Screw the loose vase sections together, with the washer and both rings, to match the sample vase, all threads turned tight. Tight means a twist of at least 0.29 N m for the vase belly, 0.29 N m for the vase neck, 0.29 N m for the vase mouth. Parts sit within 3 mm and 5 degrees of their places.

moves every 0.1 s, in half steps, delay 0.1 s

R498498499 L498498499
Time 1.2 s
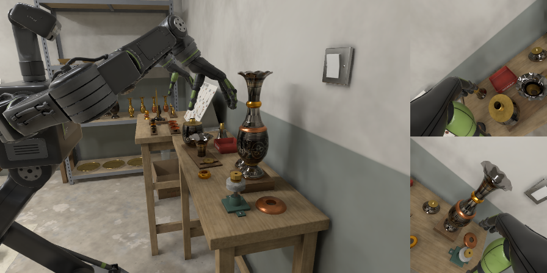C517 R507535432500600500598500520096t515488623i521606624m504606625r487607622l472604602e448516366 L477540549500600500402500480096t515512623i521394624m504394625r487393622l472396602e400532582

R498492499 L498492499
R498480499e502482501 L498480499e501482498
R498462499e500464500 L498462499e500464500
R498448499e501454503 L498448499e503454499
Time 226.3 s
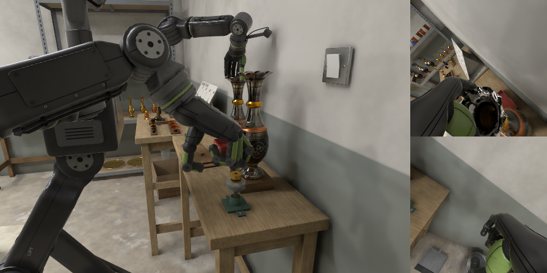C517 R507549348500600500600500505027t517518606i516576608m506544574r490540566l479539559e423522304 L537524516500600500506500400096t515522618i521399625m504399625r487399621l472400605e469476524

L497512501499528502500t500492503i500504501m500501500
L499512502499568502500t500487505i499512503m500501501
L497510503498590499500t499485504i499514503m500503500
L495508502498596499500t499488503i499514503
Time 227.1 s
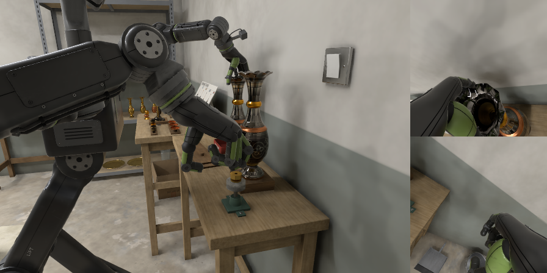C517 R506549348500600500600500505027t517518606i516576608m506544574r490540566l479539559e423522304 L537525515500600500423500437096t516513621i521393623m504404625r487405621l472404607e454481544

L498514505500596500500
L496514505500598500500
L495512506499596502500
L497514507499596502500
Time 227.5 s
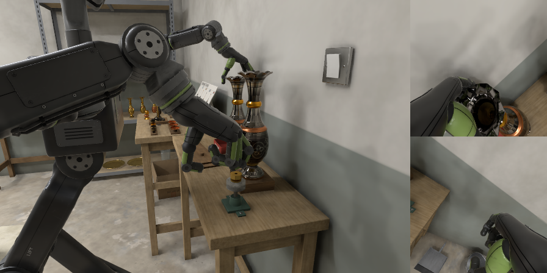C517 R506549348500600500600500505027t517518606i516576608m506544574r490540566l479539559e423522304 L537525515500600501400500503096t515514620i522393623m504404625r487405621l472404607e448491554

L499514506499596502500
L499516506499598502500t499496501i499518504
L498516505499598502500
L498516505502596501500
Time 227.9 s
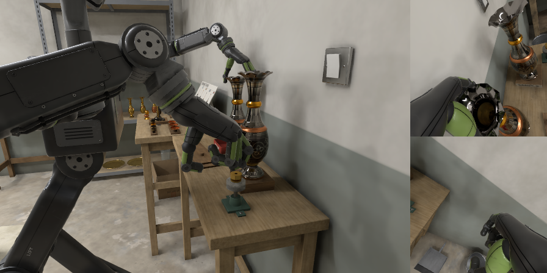C517 R506549348500600500600500505027t517518606i516576608m506544574r490540566l479539559e423522304 L537526515500600500426500568096t515514620i522393623m504404625r487405621l472404607e452499554

L499516506502572501500
L499516506501536503500
hold
hold
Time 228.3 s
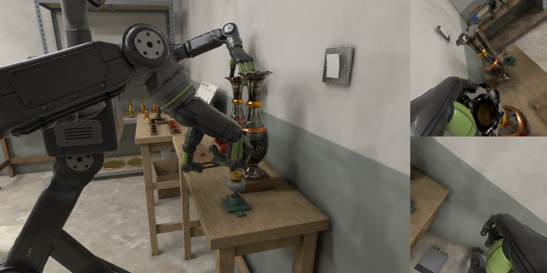C517 R506549348500600500600500505027t517518606i516576608m506544574r490540566l479539559e423522304 L537526515501600500468500595096t515515620i521395623m504404625r487405621l472404607e463502547

hold
L498498508500500500500t500496501i499515504
L499496511t500498500i500507502
L499492511t500501500i500499500
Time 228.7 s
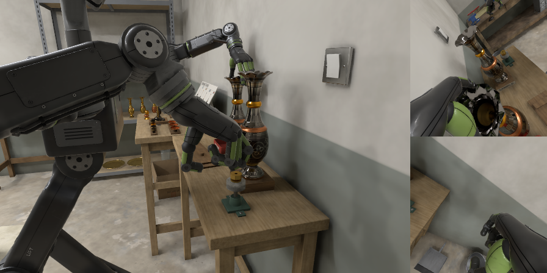C517 R506549348500600500600500505027t517518606i516576608m506544574r490540566l479539559e423522304 L537525515501600500469500595096t515515620i521395623m504404625r487405621l472404607e463502547

L498486510501492503500t500502499i500498498m500497500r500497500l500498499
L498486505502454501500t500504498i500496497m500495500r500495500l500496498
L497492503502412501500t500507496i500493495m500485497r500486499l500489493
L495496502500396500500t498506498i499491495m500483495r500482495l501488493e429482545
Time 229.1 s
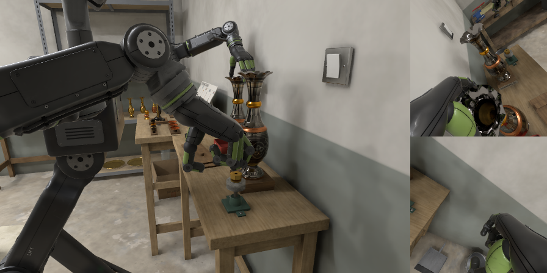C517 R507549348500600500600500505027t517518606i516576608m506544574r490540566l479539559e422522304 L538524517500600501456499590096t515517619i522392622m504401625r487402621l472403606e461501549

L495496502499398497500t500501500i499492496m500487495r500485495
L496498500501400498500i499494497l500494496
L498498499500400500500t500498501i500497499l499496497
L501498498500398500500t498500500i500503502l499496497e496456485
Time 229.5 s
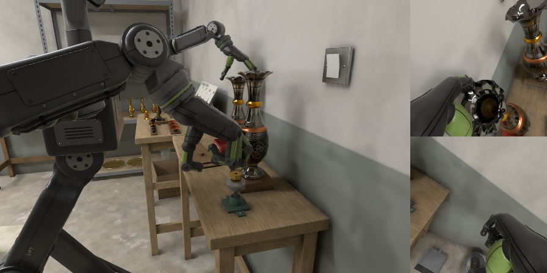C517 R506549349500600500600500505027t517518606i516576608m506544574r490540566l479539559e422521304 L537524517499600501406499535096t514522618i521382616m504385620r487385617l473392600e449496555

L499498497501396498500t500501500
L499496497501394498500t502501500i500504503
L498496499500390500500t502500500l499497497e550454444
L499498502502388501500
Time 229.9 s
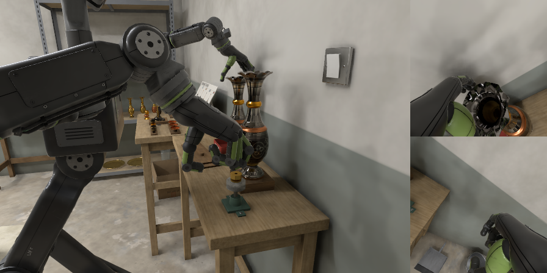C517 R506549348500600500600500505027t517518606i516576608m506544574r490540566l479539559e423522303 L537523517500600500408500460096t514522618i521384618m504385620r487384616l472390598e451487550

L499498502502388501500e564466422
L498500499502414501500
L496498498502458501500
L495500502499488502500
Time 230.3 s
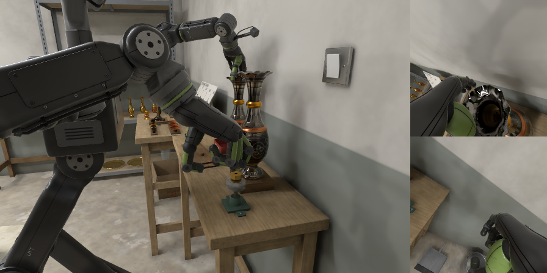C517 R507549348500600500600500505027t517518606i516576608m506544574r490540566l479539559e423522304 L538523517501600501461501408096t515522618i521385619m504385620r487384616l472390598e463480536

hold
hold
hold
L501498498
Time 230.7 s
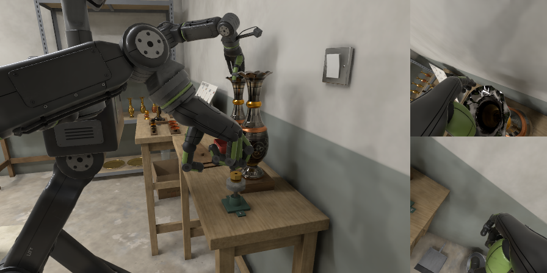C517 R506549348500600500600500505027t517518606i516576608m506544574r490540566l479539559e423522304 L537523517500600500466500406096t515522618i521385619m504385620r487384616l472390598e464480535

L503500493
L507502490t500499499
L503502493
Lt500500499
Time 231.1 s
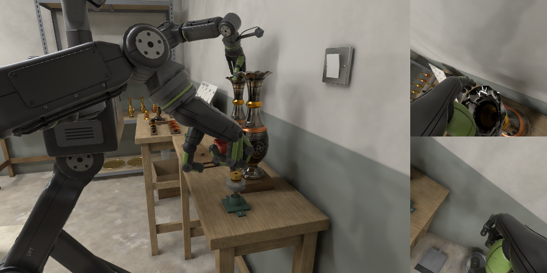C517 R507549348500600500600500505027t517518606i516576608m506544574r490540566l479539559e423522303 L538524515500600500466500406096t515521618i521385619m504385620r487384616l472390598e465481534

Lt502501500
L497498503
hold
hold
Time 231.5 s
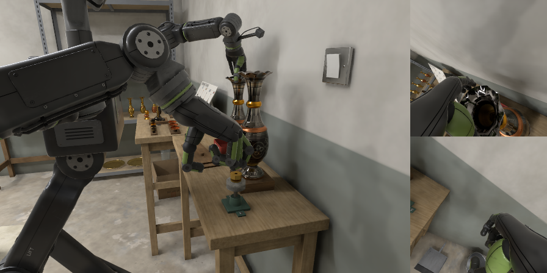C517 R506549348500600500600500505027t517518606i516576608m506544574r490540566l479539559e423522304 L539524515500600500466500406096t517522617i521385619m504385620r487384616l472390598e465481533

L497498503t499500500
hold
L496498505
Lt499500500
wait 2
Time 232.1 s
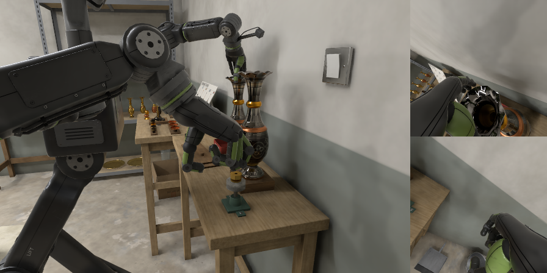C517 R507549348500600500600500505027t517518606i516576608m506544574r490540566l479539559e423522304 L538524515500600500466500406096t516521617i521385619m504385620r487384616l472390598e465481534

Lt499491505i500513506m500512505r500512505l500513508
L497498501t500489506
Li500513505m500511504r500512504l500507504
L497498501t500503498i500499499m500509501r500509501l500503502
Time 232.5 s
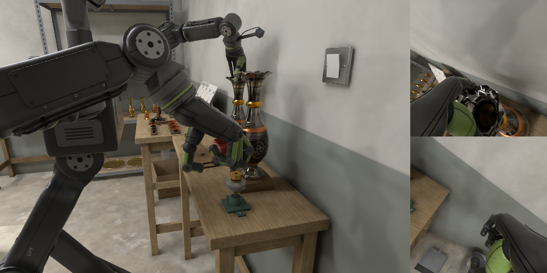C517 R507549348500600500600500505027t517518606i516576608m506544574r490540566l479539559e423522304 L539524515500600500466500406096t515518621i521393623m504395624r487394621l472401605e465481534

L497506501t500504497i500498499
L498512504m500506500r500505500
L498512504498520499500t500489505i500501501m500500501r500500501l500498499
L497508501498558499500t500482507i500506502m500500501r500499500
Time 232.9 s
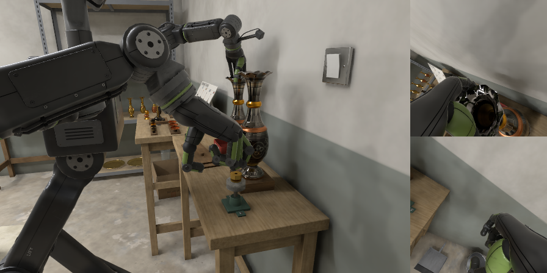C517 R507549348500600500600500505027t517518606i516576608m506544574r490540566l479539559e423522304 L539525515500600500464500407096t515521618i521391622m504402625r487402621l472403606e465481534

L495502502498586499500t500479507i500508503m500501501
L494506504500594500500t500482505
L498510505501596498500t499484504i499512504m500503500
L499512506501596498500t499486504
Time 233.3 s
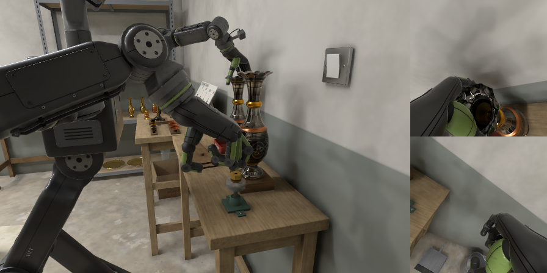C517 R506549348500600500600500505027t517518606i516576608m506544574r490540566l479539559e423522303 L538525514500600500417500444096t516516622i522388621m504401626r487400621l472401605e457486545

L499512506500596500500t498486504i499512504m500504500
L500514504500596500500
L501514507498594499500
L501514507498594499500t498482505i499512504m501502501
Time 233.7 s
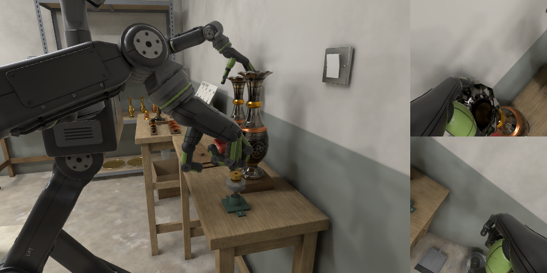C517 R506549348500600500600500505027t517518606i516576608m506544574r490540566l479539559e423522303 L538526514500600500401500512096t515518621i522389622m504402625r487400621l472401605e450495554

L501514507500596500500
L503514508500596500500
L504516506498596499500
L503516503498596499500
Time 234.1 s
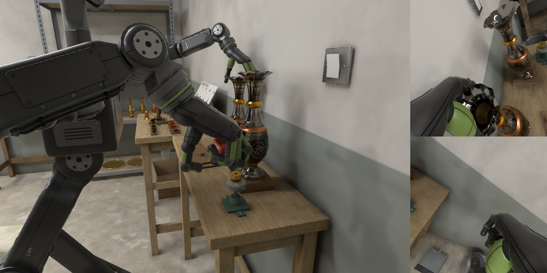C517 R506549348500600500600500505027t517518606i516576608m506544574r490540566l479539559e423522304 L538526515500600501431500573096t515518621i522389622m504402626r487400621l472401605e454502553

L501516503499568502500
L503516503499530502500t499483505m500503500
hold
hold
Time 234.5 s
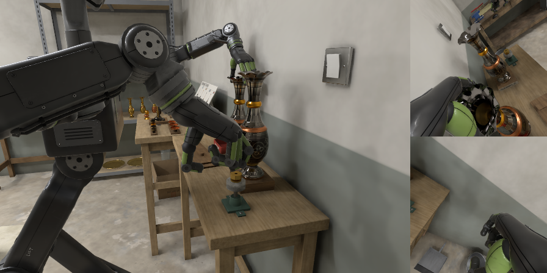C517 R506549348500600500600500505027t517518606i516576608m506544574r490540566l479539559e423522304 L538526515501600500465500594096t515518621i522389622m504402626r487400621l472401605e464504547

L502498505t499485504i499511503m500502500
L504496506t500493502i499505502m500501500
L504492506t500501499i500499499m500499500
L502488505500494500500t500506497i500495498m500497500r500497500l500498499
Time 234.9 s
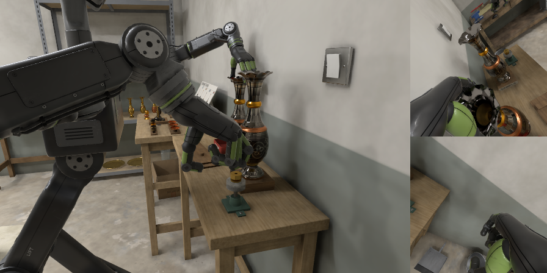C517 R506549348500600500600500505027t517518606i516576608m506544574r490540566l479539559e423522304 L539525515500600500465500594096t515515622i522391622m504402626r487400621l472401605e464503546

L500488504500460500500t500508496i500494497m500495500r500495500l500496498
L497492503500424500500t498507496i500490494m500484495r500484495l500489493
L492496503498406499500t499502498i500495496l500490493e435486545
L493498501498404499500t500499499i499500499
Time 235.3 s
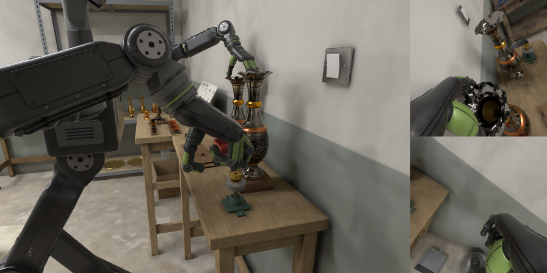C517 R507549348500600500600500505027t517518606i516576608m506544574r490540566l479539559e423522304 L539524516499600501433499574096t514524617i522383618m504392624r487390619l472394601e459503550

L496498500498404499500t502498501i499503502m500496498
L501498498500404500500t503499501l499496497
L501498498500402500500t503500500
L499498497500402500500t499499500
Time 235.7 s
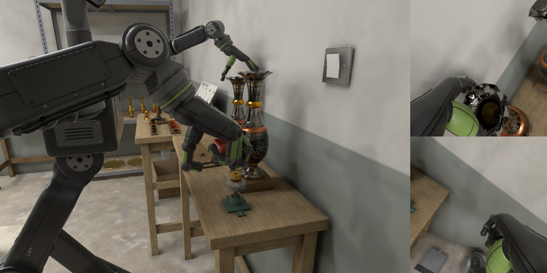C517 R506549348500600500600500505027t517518606i516576608m506544574r490540566l479539559e423522303 L539524516500600500401500512096t516522618i521384619m504385620r487384616l473391599e450497555

L498498499500404500500t499499500l499497497e526458468
L497498501500410500500
L497496501500442500500
L499498502500478500500
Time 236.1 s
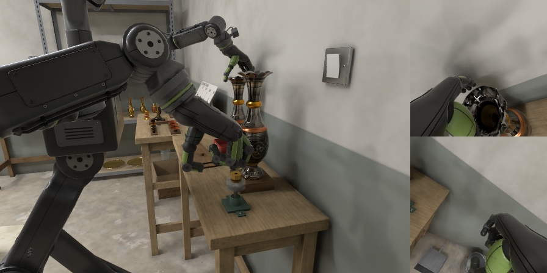C517 R506549348500600500600500505027t517518606i516576608m506544574r490540566l479539559e423522303 L539523516501600500414500448096t515521618i521385619m504384620r487384616l472390598e455490549

hold
hold
hold
hold
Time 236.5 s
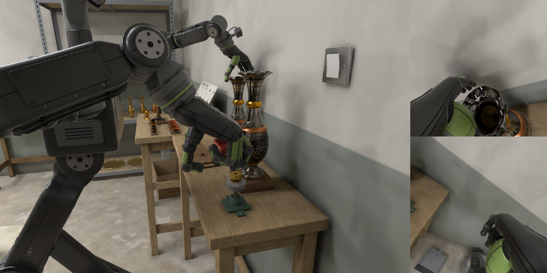C517 R506549348500600500600500505027t517518606i516576608m506544574r490540566l479539559e423522304 L539523516501600500417500445096t515521618i521385619m504384620r487384616l472390598e456489547

L495502496
L493504492501500503500
L494504495
L496500498
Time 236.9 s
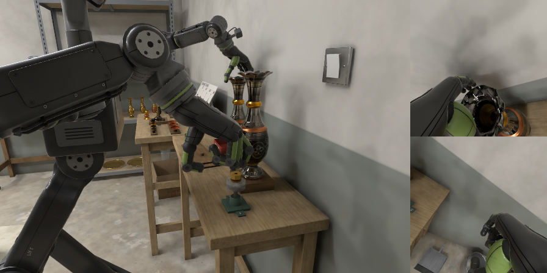C517 R506549348500600500600500505027t517518606i516576608m506544574r490540566l479539559e423522304 L538524515499600500417500445096t515521618i521385619m504384620r487384616l472390598e456489547

hold
hold
Lt500495503i500507504m500507504r500506504l500508505
Lt500489506i500513507m500513505r500512505l500514508
Lt500488506i500513506r500512505
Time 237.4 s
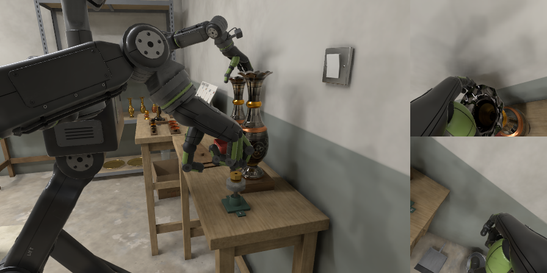C517 R507549348500600500600500505027t517518606i516576608m506544574r490540566l479539559e423522304 L538524515499600500417499445096t515519619i521388621m504387622r487387618l473395602e457489547

L497498503499500497500t500496502i500509503m500512502r500512502
L497502503t500500499i500501500m500512500r500513501l499501500
L497508503t500482505i500507502m500503500r500503500l499493497
L497514503t500480506
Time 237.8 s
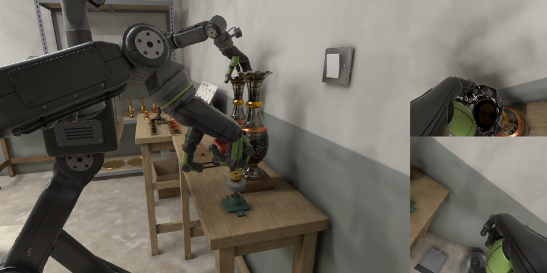C517 R506549348500600500600500505027t517518606i516576608m506544574r490540566l479539559e423522304 L538524515500600500417500445096t515518621i521392623m504404625r487403622l473408608e456489547

L497522503i500509504m500497501
L498532504500504500500i499511504m500502501
L499534506499528502500t500486504i499511504m500502501
L501534507500554504500t501489504i500509503m500499500
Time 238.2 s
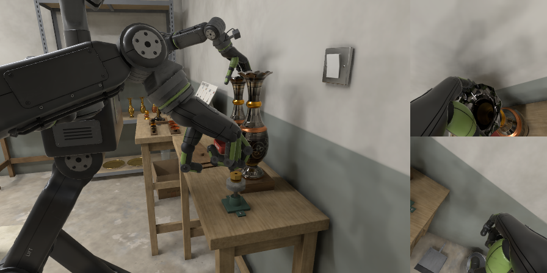C517 R506549348500600501600500505027t517518606i516576608m506544574r490540566l479539559e423522304 L538525514502600500415501448096t514517621i521388622m504401626r487400622l472400605e456490548

L501534507501566503500
L501532507502564501500
L500524509503542499500
Lt498485505
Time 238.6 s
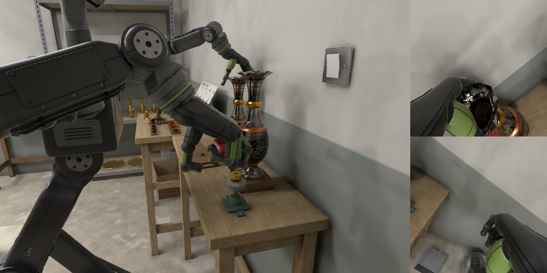C517 R506549348500600500600500505027t517518606i516576608m506544574r490540566l479539559e423522303 L538527514501600500401501489096t516520620i522386620m504399626r487400622l472400605e451496553

hold
hold
L501522507
L499526506
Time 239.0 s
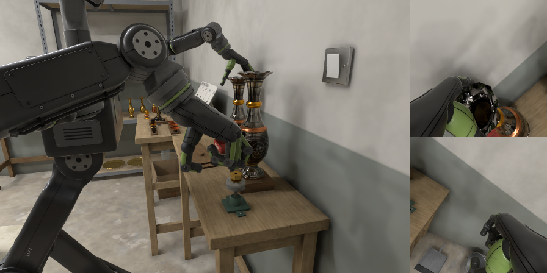C517 R506549348500600501600500505027t517518606i516576608m506544574r490540566l479539559e423522304 L538527514502600500400502492096t516521620i522386620m504399625r487400621l472400605e451497554

L499530506
L499530506
L501530507
hold
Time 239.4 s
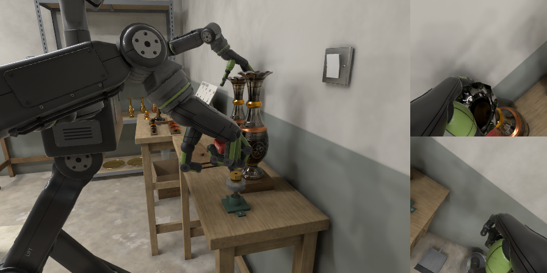C517 R506549348500600500600500505027t517518606i516576608m506544574r490540566l479539559e423522304 L537527514503600500400503492096t516521620i522385620m504398625r487399621l472400605e450497555

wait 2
L499534506
L500536504
L499536506
hold
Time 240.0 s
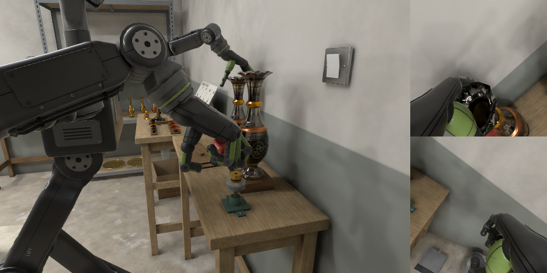C517 R506549348500600500600500505027t517518606i516576608m506544574r490540566l479539559e423522304 L537528513503600500400503492096t516522619i522384619m504398625r487399621l472400605e450497555

hold
hold
L500536504499510506500
L500538504499524506500
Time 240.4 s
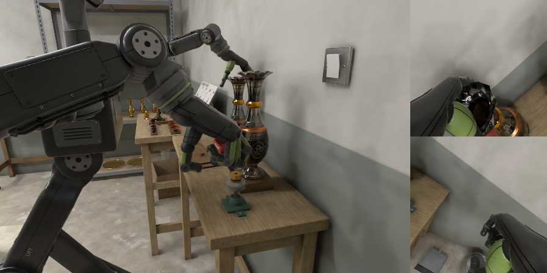C517 R506549348500600500600500505027t517518606i516576608m506544574r490540566l479539559e423522303 L537528513503600500400503493096t516522619i522384619m504398625r487399621l472400605e450497555

L500540504499532506500
L499542506502530505500
L501540507502520505500
L502540505
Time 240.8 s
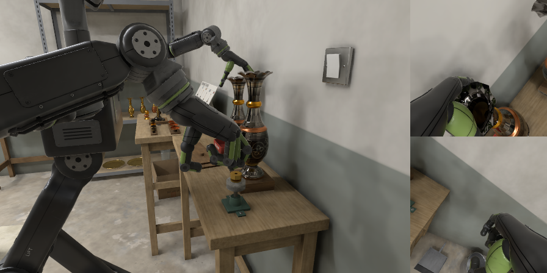C517 R506549348500600500600500505027t517518606i516576608m506544574r490540566l479539559e423522303 L537529513503600500401503512096t516523619i522383619m504398625r487398621l471399604e449500556

L502540505499504506500
hold
hold
L499540506502510505500
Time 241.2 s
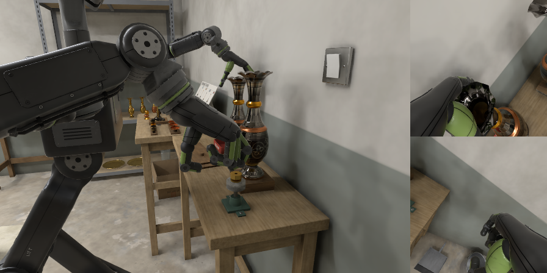C517 R506549348500600500600500505027t517518606i516576608m506544574r490540566l479539559e423522303 L537529513503600499401503514096t516524618i522383619m504398625r487398621l471399604e449500556

L499542506502526505500
L499542506502528505500
L499542506501518507500
hold
